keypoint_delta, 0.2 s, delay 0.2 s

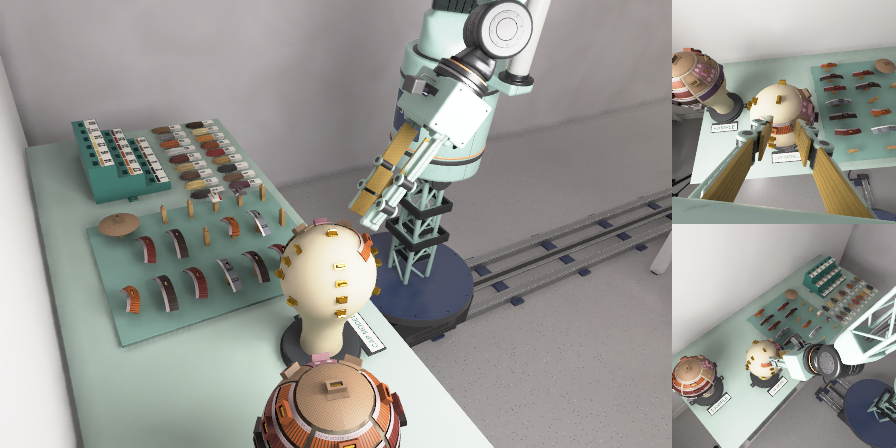R 96 482 713, -49 83 -28, -32 13 94, 42. Camera 788, 5 59 81, 100 -8 0

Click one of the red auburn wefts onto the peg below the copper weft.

R407480550556511481540525493
